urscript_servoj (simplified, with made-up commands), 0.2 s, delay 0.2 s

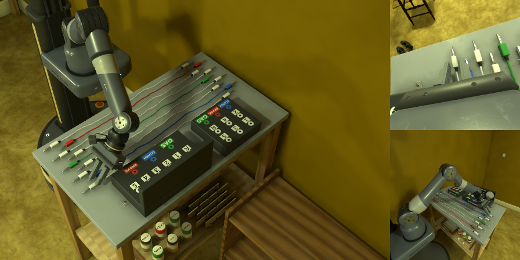R joints 18 56 66 -51 54 -79, 591 -320 832, 2 -67 -74, -100 -3 -1, 23. Torso joints 421. Base. Camera 1470 -730 2144, -47 46 -75, 68 73 2
servoj([0.3141, 0.9786, 1.1599, -0.8959, 0.9369, -1.3763])
rq_move(201)
set_torso([0.421])
set_base([0.000, 0.000, 0.0000])

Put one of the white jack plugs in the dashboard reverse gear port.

servoj([0.3283, 1.0140, 1.1459, -0.9122, 0.9135, -1.3639])
set_base([0.000, 0.000, -0.0001])
